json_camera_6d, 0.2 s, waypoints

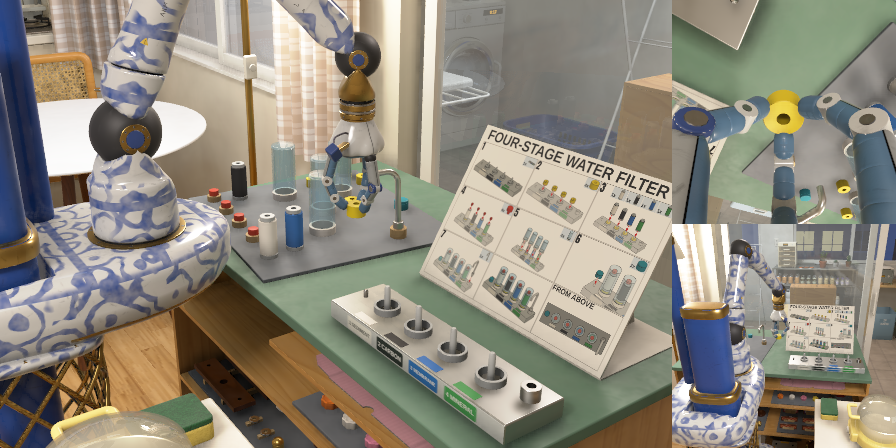R 35 -40 1375, 0 92 40, -56 -33 76, 27, tips 0 -22 146, 19 11 146, -18 10 146. Base. Camera 659, -1 -92 -38
{"arm": {"position": [0.035, -0.040, 1.375], "rotation": [-0.828, 0.225, -0.513, -0.560, -0.331, 0.759], "gripper": 0.027, "thumb": [0.000, -0.022, 0.146], "index": [0.019, 0.011, 0.146], "middle": [-0.018, 0.010, 0.146]}, "base": [0.000, 0.000, 0.000]}

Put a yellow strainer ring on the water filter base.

{"arm": {"position": [0.063, -0.019, 1.330], "rotation": [-0.870, 0.197, -0.452, -0.493, -0.339, 0.801], "gripper": 0.012, "thumb": [0.000, -0.009, 0.141], "index": [0.004, 0.002, 0.138], "middle": [-0.004, 0.000, 0.138]}, "base": [0.000, 0.000, 0.000]}
